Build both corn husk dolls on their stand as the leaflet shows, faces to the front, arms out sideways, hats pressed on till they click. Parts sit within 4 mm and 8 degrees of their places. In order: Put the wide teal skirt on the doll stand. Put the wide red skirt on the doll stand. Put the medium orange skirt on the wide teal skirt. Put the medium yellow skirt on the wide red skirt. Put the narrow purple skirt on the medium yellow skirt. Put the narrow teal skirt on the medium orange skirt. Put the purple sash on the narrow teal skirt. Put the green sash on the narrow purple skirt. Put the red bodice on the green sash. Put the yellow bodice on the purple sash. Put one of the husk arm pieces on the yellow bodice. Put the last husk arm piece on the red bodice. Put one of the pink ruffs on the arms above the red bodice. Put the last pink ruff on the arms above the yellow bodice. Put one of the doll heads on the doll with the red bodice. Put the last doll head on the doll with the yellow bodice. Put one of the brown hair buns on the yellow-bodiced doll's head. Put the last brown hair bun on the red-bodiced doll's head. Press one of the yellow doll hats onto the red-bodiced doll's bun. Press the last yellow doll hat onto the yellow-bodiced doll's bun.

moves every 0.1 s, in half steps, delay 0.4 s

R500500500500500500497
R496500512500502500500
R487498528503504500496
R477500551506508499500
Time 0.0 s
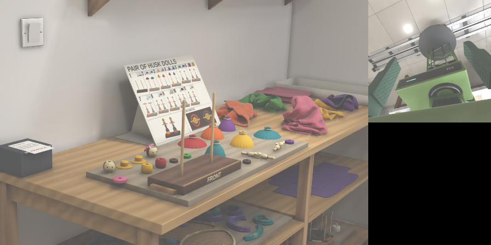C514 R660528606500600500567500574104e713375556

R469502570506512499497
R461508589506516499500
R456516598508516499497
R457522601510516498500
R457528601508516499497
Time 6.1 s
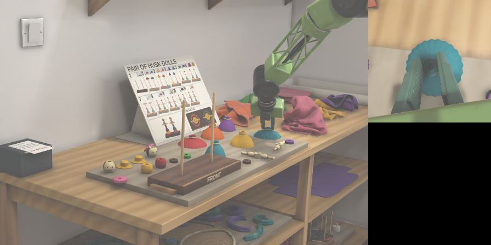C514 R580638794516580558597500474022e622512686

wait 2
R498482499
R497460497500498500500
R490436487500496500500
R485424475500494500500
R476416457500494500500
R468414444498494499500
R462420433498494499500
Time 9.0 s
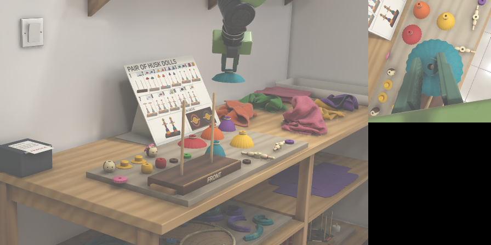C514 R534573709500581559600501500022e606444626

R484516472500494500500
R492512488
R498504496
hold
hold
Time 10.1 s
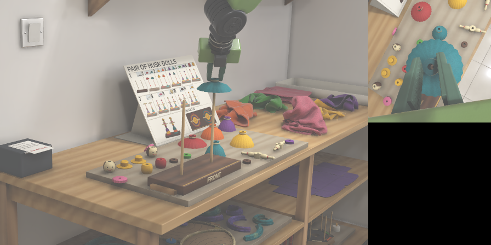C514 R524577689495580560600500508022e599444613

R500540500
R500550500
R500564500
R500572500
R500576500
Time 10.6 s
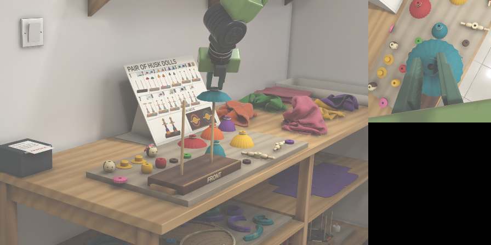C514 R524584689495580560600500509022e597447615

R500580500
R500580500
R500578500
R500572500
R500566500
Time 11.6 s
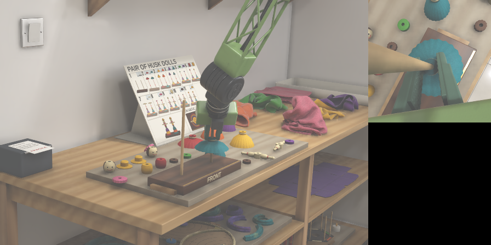C514 R524622689495580560600500509022e583473622

R500512500
R500506500
hold
hold
R500500500500500500518
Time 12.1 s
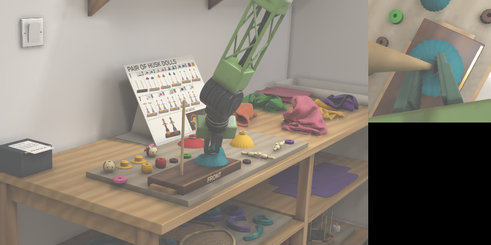C514 R524631689494580560600500509022e580481624

hold
hold
hold
hold
hold
hold
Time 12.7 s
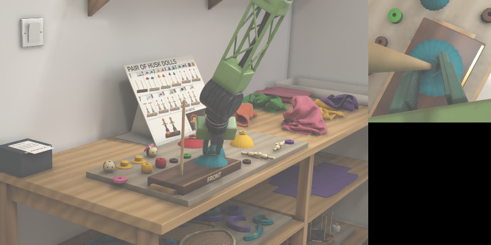C514 R524631689494580560600500509034e580481624

hold
R501482493
R501462486
R501434483
R503418487501500498500
R501404496
R501398506
R499396517502500501500
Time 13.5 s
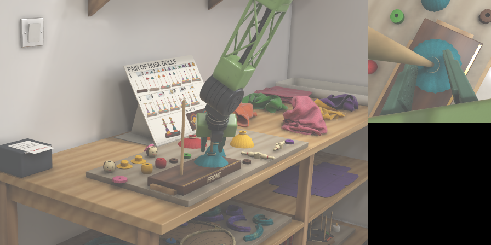C514 R524627688494580560600500509040e581478622

R498396524
R496398533
R494402542501502498500
R493406551503502500500
R489410561
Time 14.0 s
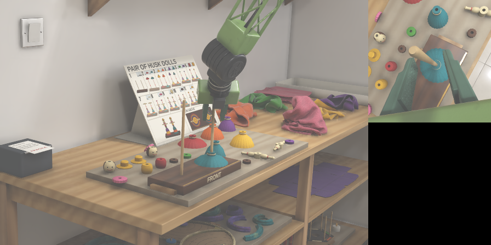C514 R524602688494579561600500509040e589459617

R489426574503500500500
R483446584
R480468595503500500500
R480482605
R478498610504500501500
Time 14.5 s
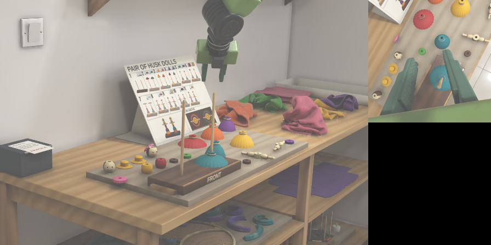C514 R522578698495579562600500509040e599447619

R476508609
R480524597
R484538587504498501500
R485560573
R487580561504500501500
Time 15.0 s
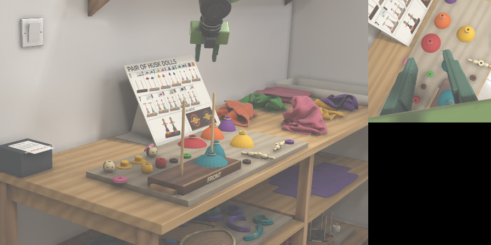C514 R517567726495577563600500508040e600455631

R489598548
R491606539504500501500
R493610531
R496612525
R496612520
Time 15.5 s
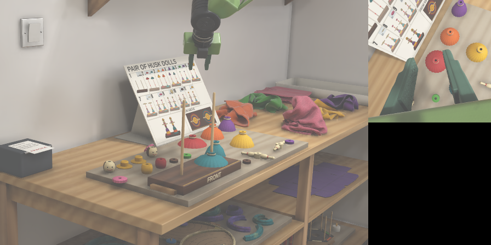C514 R513577746495576564600500509040e596476645

R496608517
R497600510502500501500
R498586506
R499560504502498501500
R499540504
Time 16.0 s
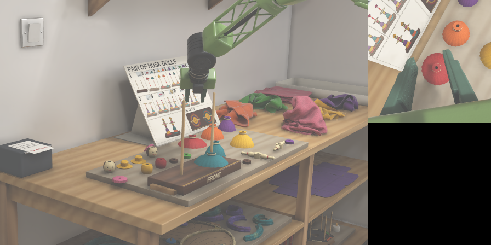C514 R511609756495575566600500508040e591500653

R500520500
hold
hold
hold
R500518500
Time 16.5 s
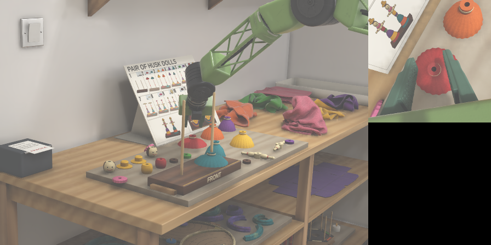C514 R511629758494575566600500509040e589517656

R500532500
R500536500
R500526500
R500514500
R500510500
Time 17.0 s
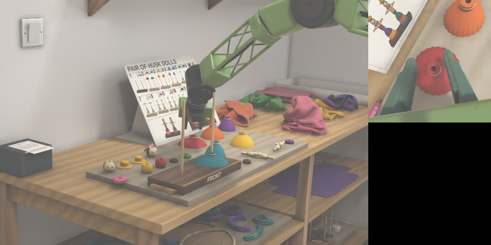C514 R511631758494574567600500509040e588518656

hold
hold
R500500500500500500476
hold
hold
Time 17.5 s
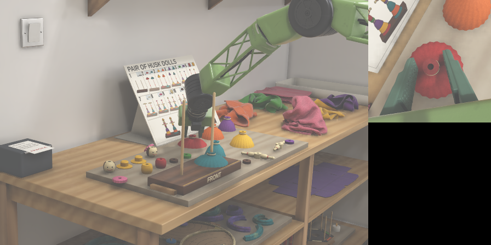C514 R511637758494574566600500509040e588523657

hold
hold
hold
hold
hold
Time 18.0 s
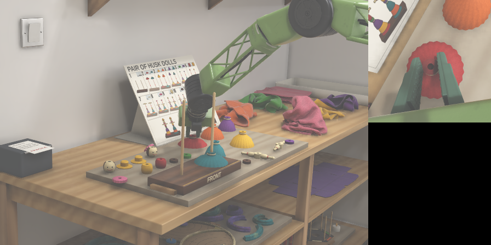C514 R511637758494574566600500509023e588523657

R498482499501502498500
R498464496503502500500
R496444479
R495436462502502501500
R489432440503504500500
R488434426
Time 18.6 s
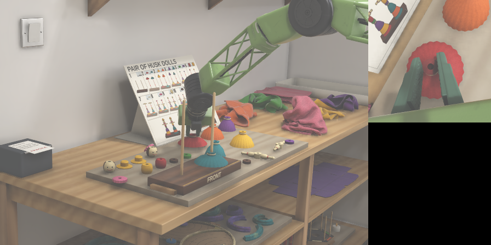C514 R511636758495574567600500508023e588522656

R486436419501504498500
R489436419
R489440414501502498500
R491440413503502500500
R489440414
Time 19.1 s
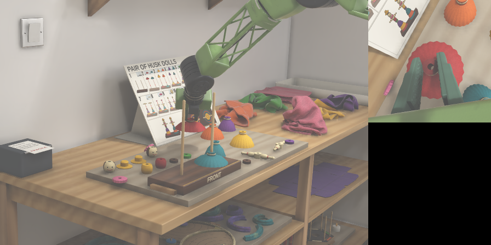C514 R508618744495572569600500507023e586504648

R491440416500502500500
R492438414
R494438415
R495438417
R495436417
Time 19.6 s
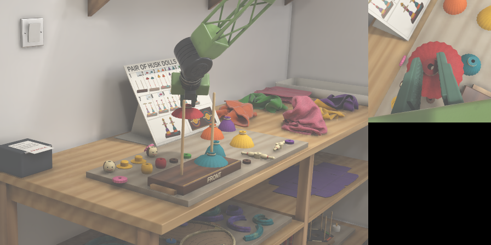C514 R505601721496571570600500505023e584484633

R494436415500500500500
R495440414499498502500
R496448409497498500500
R496454407497498500500
R495466404497498500500
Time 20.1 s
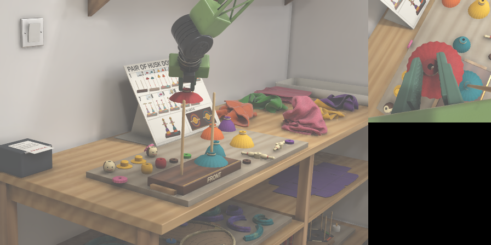C514 R504584698496571570600501505023e585466617

R497480402496498499500
R496496412497498497500
R497510428497498497500
R498520452497498497500
R500520474496498499500
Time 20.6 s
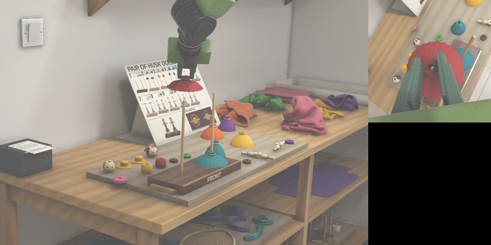C514 R503572673494572569600502507023e587451601

R499516492
R500506497
hold
hold
R500508500
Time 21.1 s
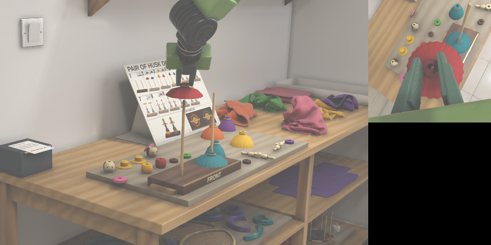C514 R502575659494574567600500509023e586448592

R500516500
R500520500
R500520500
R500522500
R498530499
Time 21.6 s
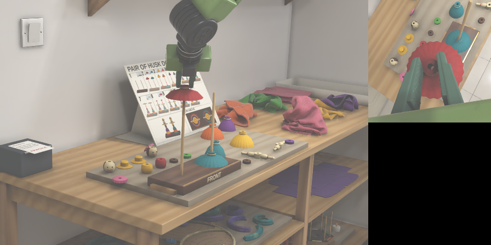C514 R502577659494574566600500509023e586449592

R498540499
R500550500
R500564500
R500572500
R500578500
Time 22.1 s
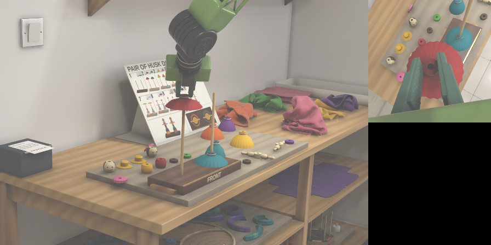C514 R502584659494574566600500509023e583453592

R500580500
R500580500
R500578500
R500574500
R500566500
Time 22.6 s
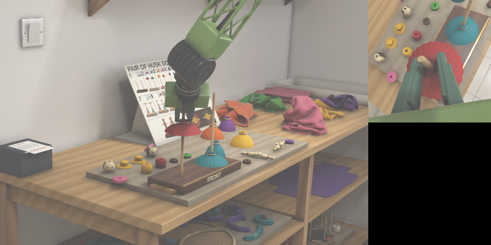C514 R502602659494574567600500509023e577464594

R500556500
R501548498
R500538500
R500532500
R500522500
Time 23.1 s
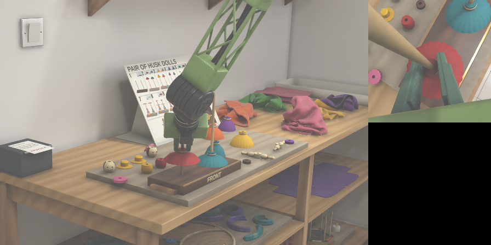C514 R502622659494574567600500509023e570479597

R500512500
R500504500
R500502500
hold
hold
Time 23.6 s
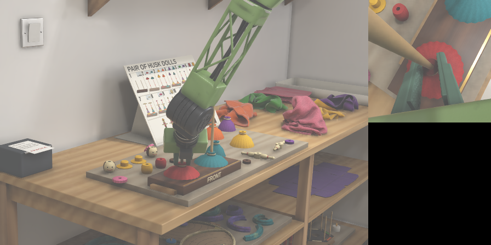C514 R502630659494574567600500509023e567486598

R500500500500500500517
hold
hold
hold
hold
hold
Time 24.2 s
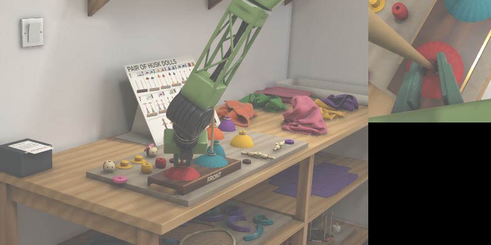C514 R502631659494574566600500509025e567487598

R499484492
R500464484
R501440483
R500424490
R500412503
R499404514501502498500
